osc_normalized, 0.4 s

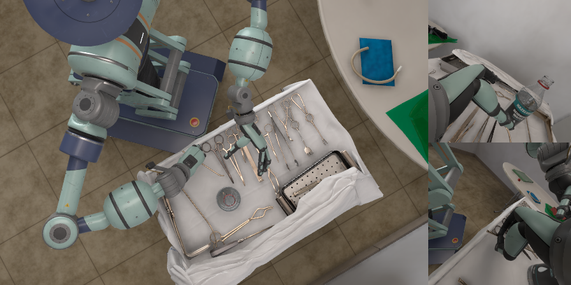R 330 -281 55, 0 0 -100, 45 89 0, 0, tips 17 40 105, 19 52 107, 7 44 65, -10 42 58. L 499 -264 164, -15 -85 -51, -98 18 0, 96, tips 15 12 123, 21 -104 125, 4 -106 125, -12 -106 121. Camera 421 -332 1525, -2 8 -100, 97 26 0

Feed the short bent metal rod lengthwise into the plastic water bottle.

[-0.029, 0.009, 0.270, 0.153, 0.044, -0.129, 1.00, 0.000, 0.000, 0.000, 0.000, 0.000, 0.000, 0.000, 0.000, 0.000, 0.000, 0.000, 0.000, -0.020, -0.171, -0.058, 0.000, 0.000, 0.000, -1.00, 0.000, 0.000, 0.000, 0.000, 0.000, 0.000, 0.000, 0.000, 0.000, 0.000, 0.000, 0.000]
